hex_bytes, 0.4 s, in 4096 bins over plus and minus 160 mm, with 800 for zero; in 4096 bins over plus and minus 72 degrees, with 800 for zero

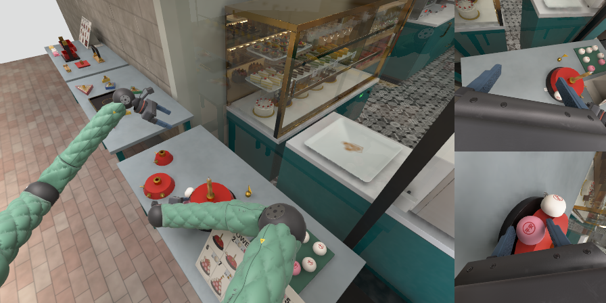R -206 922 592, 30 71 64, 9 -69 72, 62. L -287 626 884, 75 64 18, 23 0 -97, 110. Base. Camera 998, -1 69 72, 100 1 0

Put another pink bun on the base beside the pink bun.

81A8097B28008008006EB800800800800800800000800800800
